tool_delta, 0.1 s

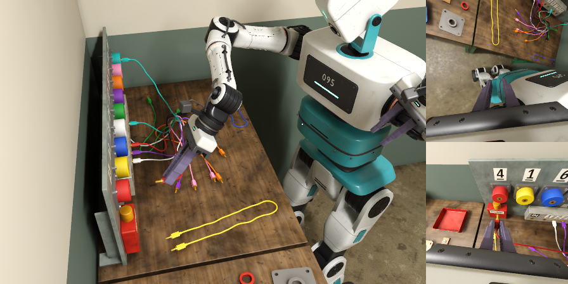R -115 730 706, -57 77 -27, -23 16 96, 14. L 422 614 742, -23 91 34, -48 -41 78, 28. Base. Camera 953, 0 65 76, 100 0 0

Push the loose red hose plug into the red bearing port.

R521498527501501503486 L501501500500500500501 B500500500
